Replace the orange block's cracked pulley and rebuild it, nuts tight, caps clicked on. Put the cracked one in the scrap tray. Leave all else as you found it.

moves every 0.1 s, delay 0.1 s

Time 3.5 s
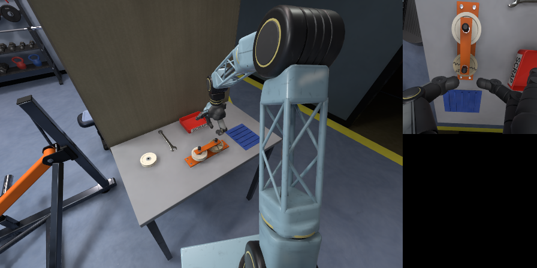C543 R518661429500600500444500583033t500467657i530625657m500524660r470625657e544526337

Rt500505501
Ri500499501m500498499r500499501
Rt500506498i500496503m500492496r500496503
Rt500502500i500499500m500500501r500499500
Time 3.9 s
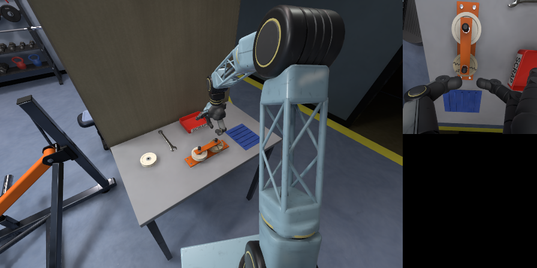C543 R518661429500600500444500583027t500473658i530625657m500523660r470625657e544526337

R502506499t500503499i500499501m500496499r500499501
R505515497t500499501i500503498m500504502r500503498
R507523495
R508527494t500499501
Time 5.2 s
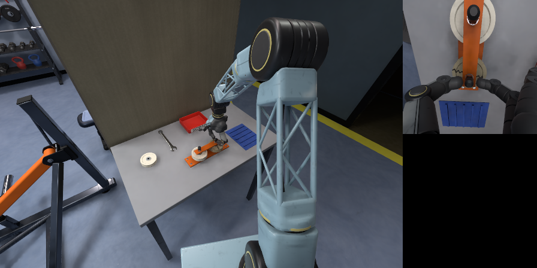C543 R521679426500600499444500583026t500474658i530623658m500523660r470623658e545532345

hold
Rm500495500
Rt500498500m500495500
Rm500495500
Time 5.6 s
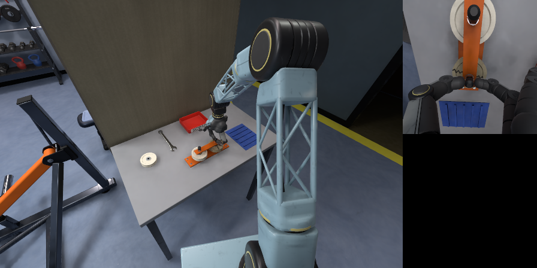C543 R521679426500600500444500583017t500479658i530623658m500518660r470623658e545532345

Rt500500499m500499499
Rt500510495i500499501m500486492r500499501
Rt500518490i500495504m500475483r500495504
Rt500522486i500492507m500468476r500492507
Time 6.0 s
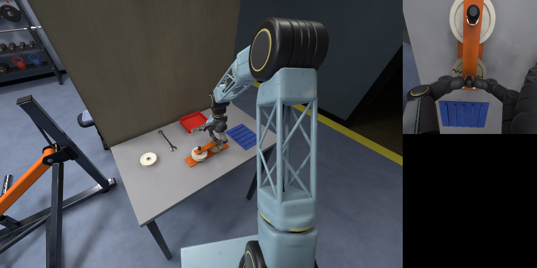C543 R521679426500600500444500583014t500478658i530623658m500516659r470623658e545532345

R501499500t500520488i500491507m500469478r500491507
Rt500521488i500492506m500468478r500492506
Ri500492506r500492506
Ri500492505r500492505
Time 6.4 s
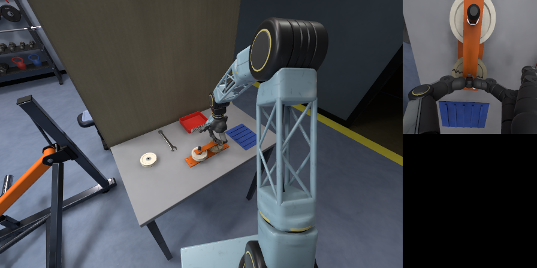C543 R521680426500600500444500583011t500480657i530614666m500514658r470614666e545532345

Rt500521487m500468477
R500498500
R500495500i500495503r500495503
R500492500i500494503r500494503
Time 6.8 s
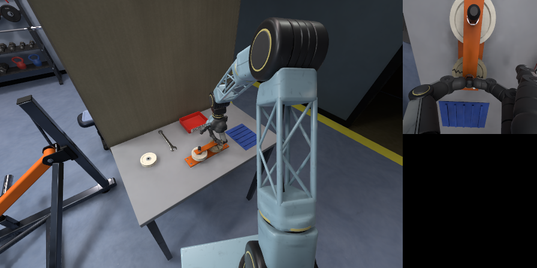C543 R521680426500600500444500583011t500481657i530606671m500515659r470606671e545532345

R501489500
R500490500
R500492500500500500500t500520488i500496502r500496502
R500492500
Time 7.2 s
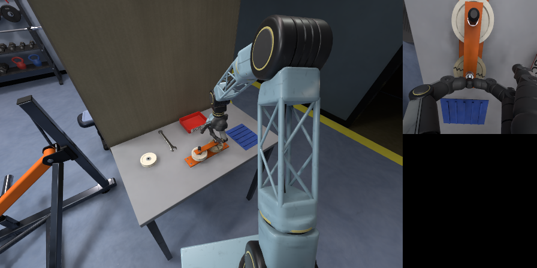C543 R521676427500600500444500583010t500481656i530600674m500515659r470600674e545531343

R500490500
R500490500
hold
hold
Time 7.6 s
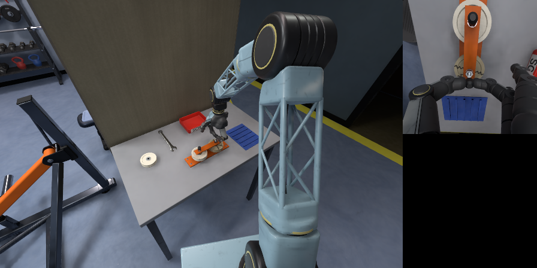C543 R521672427500600500444500583010t500481656i530597676m500515659r470597676e545529341

R500500500
hold
hold
hold
R492498506501493501500
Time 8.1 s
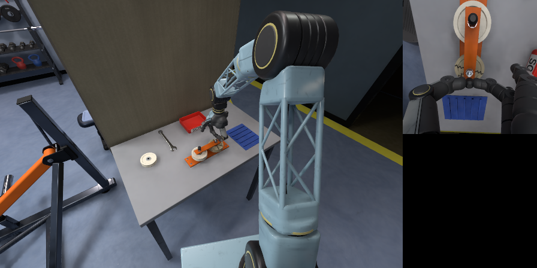C543 R521672426500600500444500583010t500481656i530597676m500515659r470597676e545529341

R482498513502486502500
R468506522503476503500
R458515528504468504500
R452520532504464506500
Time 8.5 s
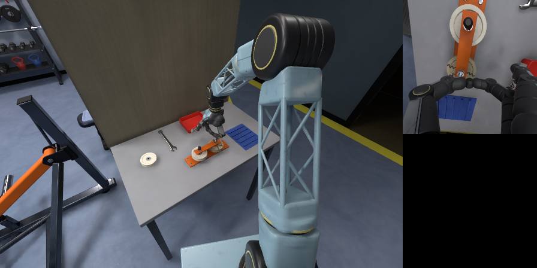C543 R515672432498600502429497571010t500481656i530597676m500515659r470597676e545531345

R452521533504464507500
R456525531503466507500
R462530527503471506500
R476534517502481504500
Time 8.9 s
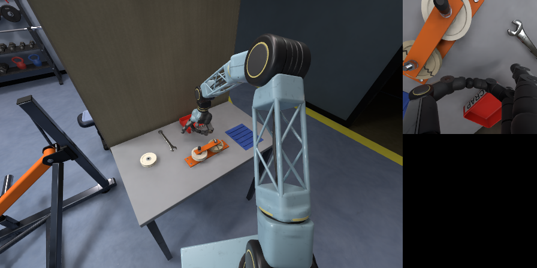C543 R495681444488599503405488527010t500481656i530597676m500515659r470597676e547545359

R488534508501491503500
R496528502
R499520501
R500510499501500500500
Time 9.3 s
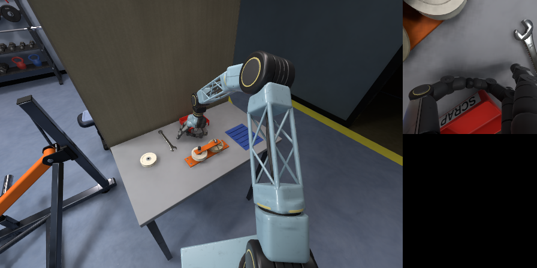C543 R488693449484599501402484510010t500481656i530597676m500515659r470597676e547557369

hold
hold
hold
Rt500515492i500499500m500474483r500499500
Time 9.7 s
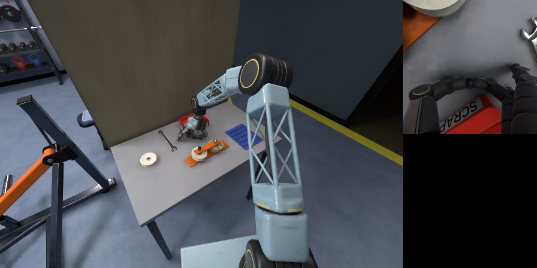C543 R488696449484599502402484510010t500481656i530597676m500515659r470597676e547557370

Rt500505498m500490496
Rt500499500i500501500m500499500r500501500
Ri500501500m500499500r500501500
Rt500499500m500499499
Rt500499500m500499499
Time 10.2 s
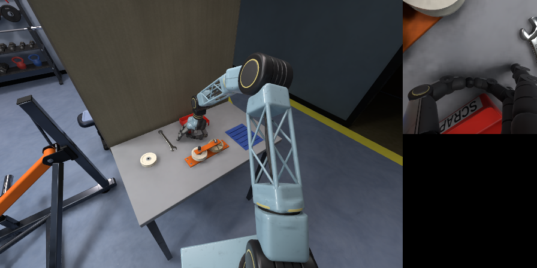C543 R488696449484599502402484510014t500480657i530597676m500517661r470597676e547557370

Rt500497500m500501499
Rt500493501i500509495m500506499r500509495
Rt500492501i500516491m500508499r500516491
Rt500492502i500520487m500506500r500520487
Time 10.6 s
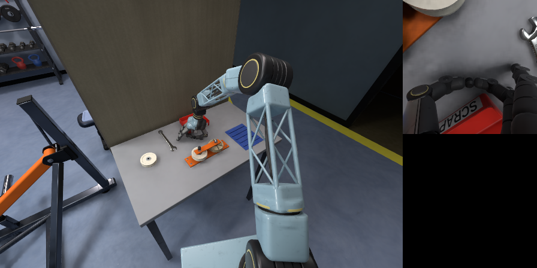C543 R488696449484599502402484510018t500478656i530598675m500519660r470598675e547557369

Rt500493502i500518487m500502500r500518487
hold
Rt500495502i500510492r500510492
Ri500505496r500507493
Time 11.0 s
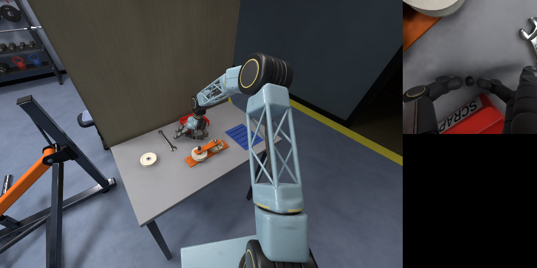C543 R488696449484599502402484510028t500472656i530616664m500524660r470616664e547557369

Rt500497503i500504496r500504496
Ri500502498r500502498
Ri500502498
R501500500t500498503i500505496
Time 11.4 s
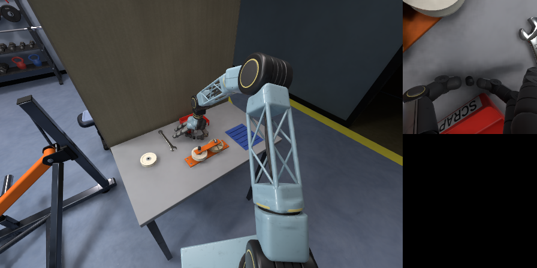C543 R488696449484599502402484510029t500471657i530621660m500524660r470624657e547557369

R501493500
R501482499i500503497
R501470495500504500500t500501500
R503462487500509499500t500504498
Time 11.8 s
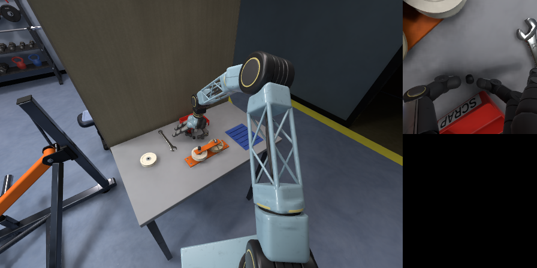C543 R488693448484599502402484510031t500470660i530625657m500524660r470624657e547555368

R506465472499517497500t500505498
R509470459498525495500
R511474451497531494500
R512474448497534494500
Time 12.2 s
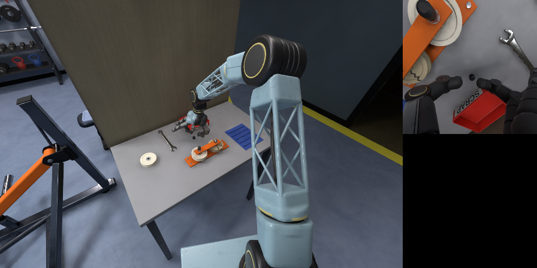C543 R491679438488599504406487532027t500473658i530625656m500524660r470624657e544541355

R513475447496534494500
R512477449495533495500
R509486460495526496500
R507496473496517497500
